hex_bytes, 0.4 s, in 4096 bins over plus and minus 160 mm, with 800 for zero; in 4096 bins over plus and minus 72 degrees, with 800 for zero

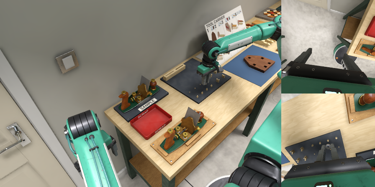R 299 777 887, 0 100 0, -85 0 -53, 18. L -188 634 337, 0 100 0, 72 0 70, 110. Base. Camera 894, -6 69 73, 100 9 0

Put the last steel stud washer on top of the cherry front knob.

AF1B9A797806801868FFF8017FB803800800800000800800800
